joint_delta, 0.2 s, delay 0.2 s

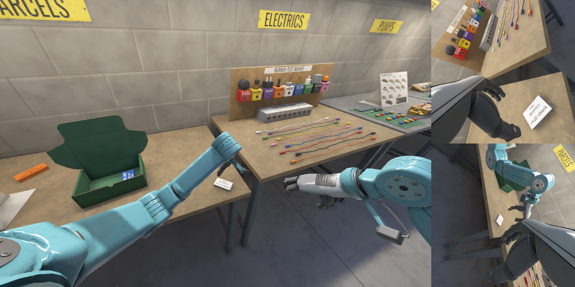R joints 61 29 -42 109 65 -82 -31, 516 -86 173, 30 -4 -95, 13 99 0, 69, tips 15 5 125, 21 89 125, 4 88 125. L joints 49 13 -30 100 -1 -102 19, 587 206 117, -1 31 -95, -100 -2 0, 68, tips 15 -5 124, 21 -88 125, 4 -89 125. Torso joints 260. Base. Head 26 35. Camera 167 38 552, 74 36 -57, 44 -90 0

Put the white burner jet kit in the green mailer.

R500500500500500500500499t500501500i500499500m500500500 L472502492488488536512501t500500500i500500500m500499500 B500500500
